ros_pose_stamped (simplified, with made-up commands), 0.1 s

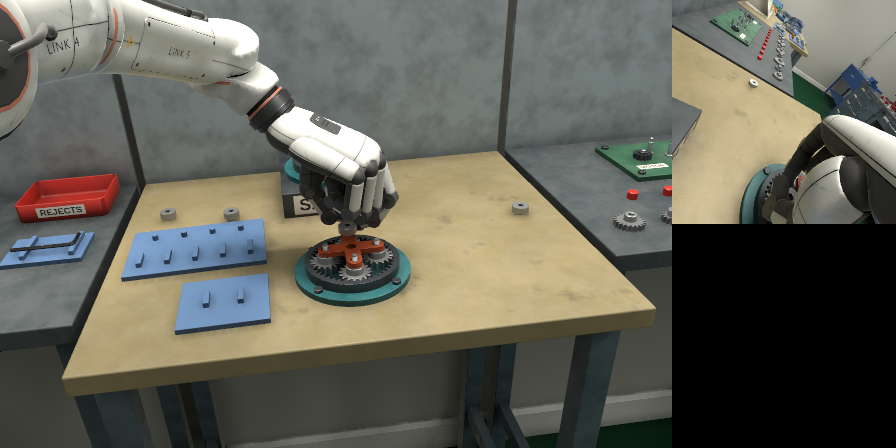R 649 -307 892, -3 -6 -100, -19 -98 6, 0, tips 36 65 149, 26 78 157, 9 64 89, -14 61 79, -31 59 72. Base. Camera -70 -291 1289, 88 1 -47, -2 -100 -6
pose: {position: {x: 0.6485, y: -0.3069, z: 0.8924}, orientation: {x: 0.995, y: -0.098, z: -0.010, w: 0.032}}
gripper: {position: 0.0000}
thumb: {thumb_x: 0.0360, thumb_y: 0.0653, thumb_z: 0.1489}
index: {index_x: 0.0261, index_y: 0.0782, index_z: 0.1573}
middle: {middle_x: 0.0093, middle_y: 0.0641, middle_z: 0.0890}
ring: {ring_x: -0.0141, ring_y: 0.0610, ring_z: 0.0793}
little: {little_x: -0.0313, little_y: 0.0592, little_z: 0.0722}
base: {forward: 0.0000, left: 0.0000, turn_left: 0.000}

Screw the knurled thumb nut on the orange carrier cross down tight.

pose: {position: {x: 0.6464, y: -0.3029, z: 0.8902}, orientation: {x: 0.995, y: -0.098, z: -0.010, w: 0.033}}
thumb: {thumb_x: 0.0263, thumb_y: 0.0453, thumb_z: 0.1553}
index: {index_x: 0.0249, index_y: 0.0873, index_z: 0.1553}
middle: {middle_x: 0.0093, middle_y: 0.0624, middle_z: 0.0988}
ring: {ring_x: -0.0141, ring_y: 0.0578, ring_z: 0.0880}
little: {little_x: -0.0307, little_y: 0.0570, little_z: 0.0784}
